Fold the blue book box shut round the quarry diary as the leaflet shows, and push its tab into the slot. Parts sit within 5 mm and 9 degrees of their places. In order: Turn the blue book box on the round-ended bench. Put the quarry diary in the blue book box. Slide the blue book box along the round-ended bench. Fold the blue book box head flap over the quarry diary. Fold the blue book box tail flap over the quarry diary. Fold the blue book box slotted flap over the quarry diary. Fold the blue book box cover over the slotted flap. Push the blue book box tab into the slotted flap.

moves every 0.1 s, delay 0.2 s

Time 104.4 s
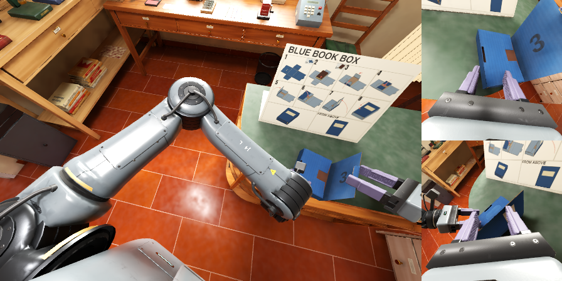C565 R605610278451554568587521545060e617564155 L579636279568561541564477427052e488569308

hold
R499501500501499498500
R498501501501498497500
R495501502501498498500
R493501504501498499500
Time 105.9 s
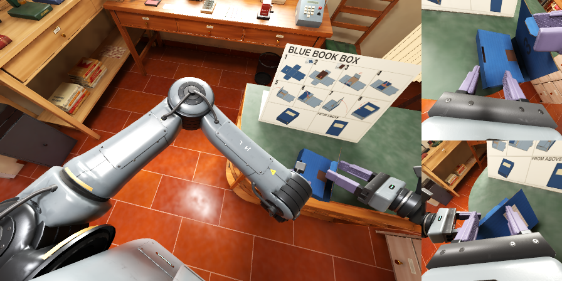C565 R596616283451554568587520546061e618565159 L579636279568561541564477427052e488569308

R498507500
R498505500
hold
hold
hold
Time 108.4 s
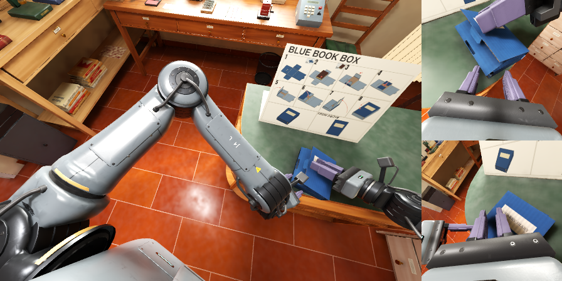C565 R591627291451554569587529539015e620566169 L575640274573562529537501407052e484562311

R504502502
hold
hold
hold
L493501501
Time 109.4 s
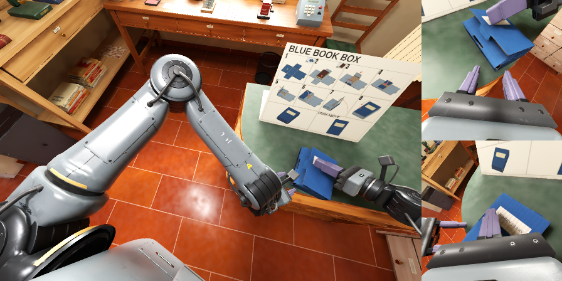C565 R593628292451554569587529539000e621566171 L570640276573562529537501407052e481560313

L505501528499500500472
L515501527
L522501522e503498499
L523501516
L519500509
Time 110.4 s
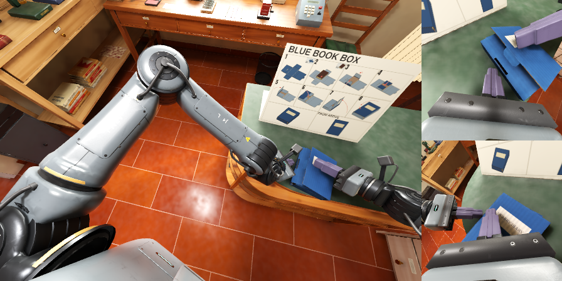C565 R593629292451554569587529539000e621566171 L577641295573563529537500407000e474558317

R499501500 L501500499
R499502500 L503500498
R499502500 L504500498
R499502501 L504500498
R498501501 L503500498
L503501498
R499500501 L503501498
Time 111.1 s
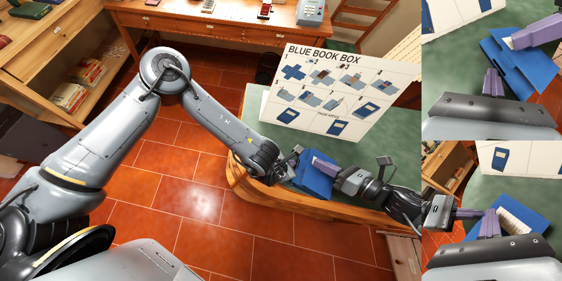C565 R593629293451554569587529539000e621567171 L579641294573562529537500407000e475559317

R498500501
L502500499
hold
hold
hold
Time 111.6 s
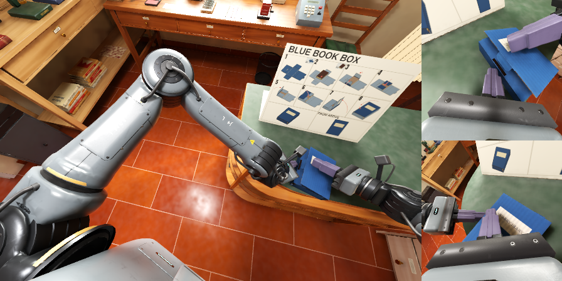C565 R592629293451554569587529539000e621567172 L580641293573562529537500407000e477559316

hold
hold
L501500500
R501500500
hold
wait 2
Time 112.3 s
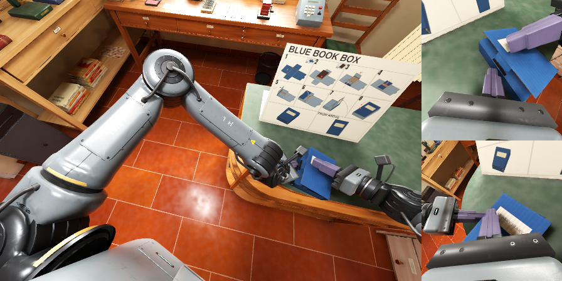C565 R592629293451554569587529539000e621567172 L580641293573563529537500407000e477559316

R500500501 L501500500
R499500501
R498501501
R498501501 L501500500
R499501501
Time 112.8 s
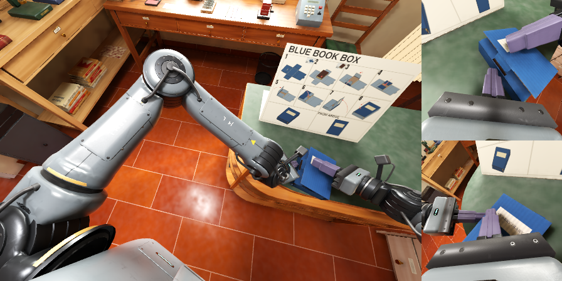C565 R592629293451554569587529539000e621567172 L580641293573563529537500407000e477559316

R499501501
hold
R500501500
hold
hold
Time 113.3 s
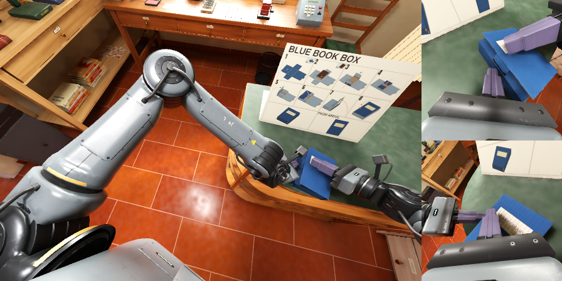C565 R591630294451554569587529539000e621567173 L581641293573563529537500407000e477559316

hold
R500501500
R500503500
R499504500
R499504501
R499504501
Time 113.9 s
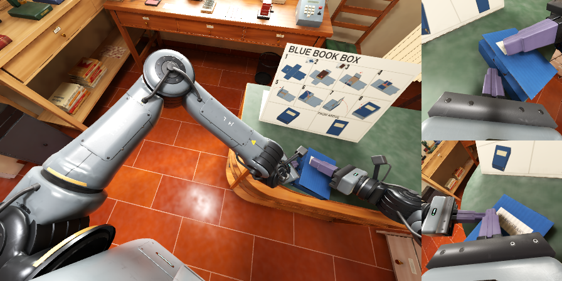C565 R591631294451554569587529539000e621567173 L581641293573562529537500407000e477559316

R499504501
R499503501
R499503500
hold
hold
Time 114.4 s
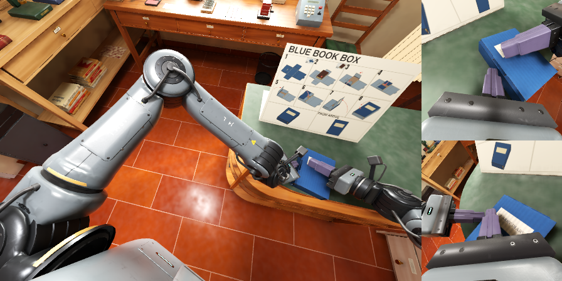C565 R591633294451554569587529539000e621568174 L581641293573562529537500407000e477559316

R500499500
R500497500
R500495500
R500495500
R500497500
hold
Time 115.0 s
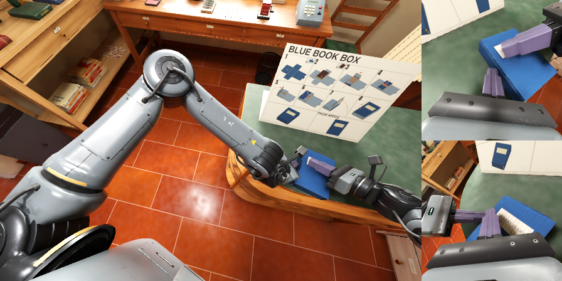C565 R591632294451554569587529539000e621568173 L581641293573562529537500407000e477559316

hold
R501494498500499499500 L495494501
R503486496501499498500e498492494 L490487501
R505478493502498496500 L485479501
R507473489502496494534 L481472500501500499534
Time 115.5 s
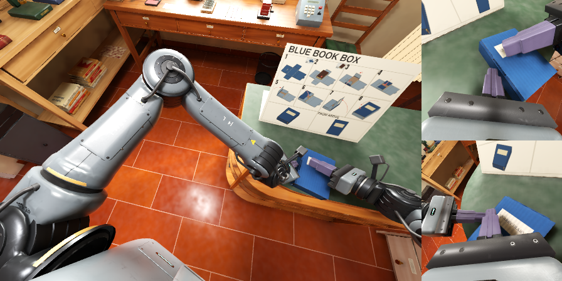C565 R591630294451554568587528540000e621567173 L580640293573563529537500407000e476558316

R508468486503493492500 L479467498e482476505
R509466484504492490540 L479466496501500499540e482474503
R510467484504492490540 L482467495501500499540e485477501
R509471485503492490540 L484471494500500499540e487481500
R506477488503493491540 L488478495500500499540
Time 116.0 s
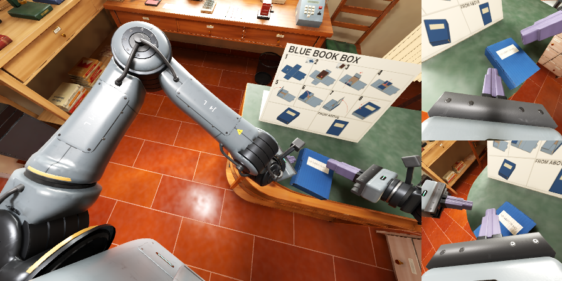C565 R594617288452556567586517548000e619562164 L570626293574561529537500407000e467548319

R504484492502495494540 L492485497500500500540
R502492496501498497540 L496492499500500500540
R501498499501499499536 L499497500500500500540
L500500500500500500530
hold
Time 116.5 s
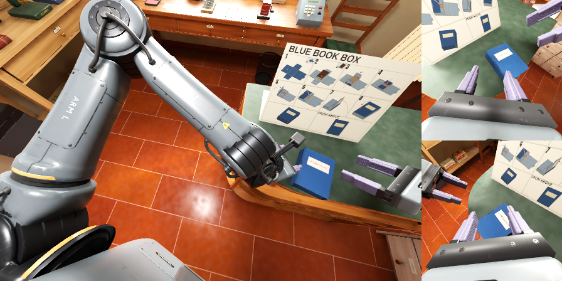C565 R598603281454560565582501558065e618560159 L564613290575560529536500407056e462540319

R500500501
hold
hold
hold
hold
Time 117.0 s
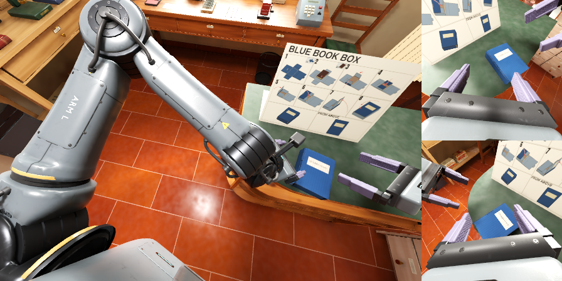C565 R598603282453560565581500558094e618560159 L563613290575560529536500407094e462540319

hold
hold
hold
hold
hold
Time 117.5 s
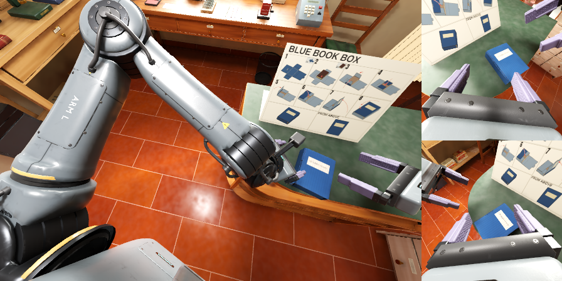C565 R598603282453560565581500558094e618560159 L563613290575560529536500407094e462540319

hold
hold
hold
hold
hold
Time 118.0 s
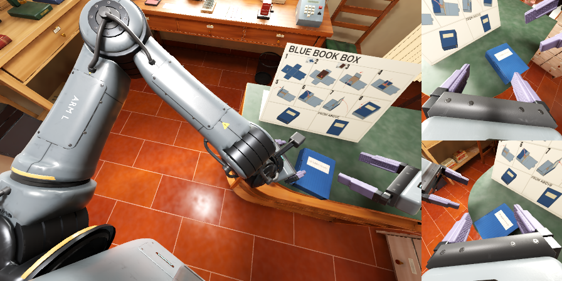C565 R598603282453560565581500558094e618560159 L563613290575560529536500407094e462540319

done
